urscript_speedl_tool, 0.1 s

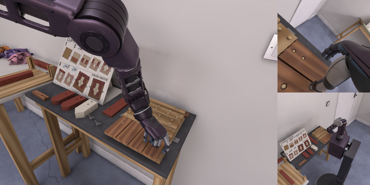R 85 431 385, -1 100 -5, 84 -2 -54, 63, tips 12 2 105, 20 77 105, 5 77 105, -8 34 54, -18 33 48. Base. Camera 475, 3 50 87, 100 -6 0

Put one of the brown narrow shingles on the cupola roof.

speedl(in_tool([-0.003, -0.058, -0.053, -0.02, 0.04, -0.17]), a=5)
rq_move(56)
set_thumb([0.000, 0.000, 0.000])
set_index([0.000, 0.000, 0.000])
set_middle([0.000, 0.000, 0.000])
set_ring([0.000, 0.000, 0.000])
set_little([0.000, 0.000, 0.000])
set_base([0.000, 0.000, 0.00])
